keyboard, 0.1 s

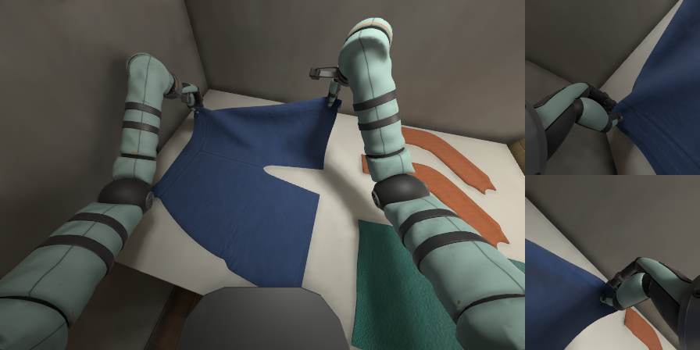R 201 319 460, 2 100 4, 28 -4 96, 0, tips 14 26 105, 18 39 104, 3 40 105. L -223 389 509, 1 100 4, -28 4 -96, 0, tips 16 -36 102, 19 -50 105, 3 -47 105. Base. Head 0 42. Camera 1231, 0 85 53, 100 0 0

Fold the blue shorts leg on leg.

R> a3 r7 s7 L> r2 s2 x1
